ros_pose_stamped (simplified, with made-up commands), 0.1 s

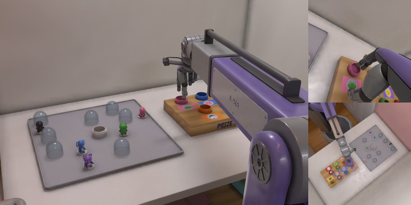R 527 -583 105, 0 0 -100, 54 -84 0, 56, tips 15 12 122, 24 83 123, 7 83 123, -8 32 78, -18 32 70. Base. Camera 60 447 605, 44 -78 -43, -87 -49 0
pose: {position: {x: 0.5268, y: -0.5828, z: 0.1050}, orientation: {x: -0.959, y: -0.283, z: 0.002, w: 0.001}}
gripper: {position: 0.0562}
thumb: {thumb_x: 0.0149, thumb_y: 0.0118, thumb_z: 0.1221}
index: {index_x: 0.0239, index_y: 0.0829, index_z: 0.1233}
middle: {middle_x: 0.0068, middle_y: 0.0830, middle_z: 0.1232}
ring: {ring_x: -0.0083, ring_y: 0.0317, ring_z: 0.0781}
little: {little_x: -0.0178, little_y: 0.0325, little_z: 0.0700}
base: {forward: 0.0000, left: 0.0000, turn_left: 0.000}

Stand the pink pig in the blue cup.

pose: {position: {x: 0.5725, y: -0.5531, z: 0.0981}, orientation: {x: -0.959, y: -0.284, z: 0.000, w: 0.001}}
gripper: {position: 0.0559}
thumb: {thumb_x: 0.0150, thumb_y: 0.0122, thumb_z: 0.1221}
index: {index_x: 0.0238, index_y: 0.0833, index_z: 0.1235}
middle: {middle_x: 0.0068, middle_y: 0.0832, middle_z: 0.1233}
ring: {ring_x: -0.0083, ring_y: 0.0316, ring_z: 0.0777}
little: {little_x: -0.0174, little_y: 0.0328, little_z: 0.0705}
base: {forward: 0.0001, left: 0.0000, turn_left: 0.000}
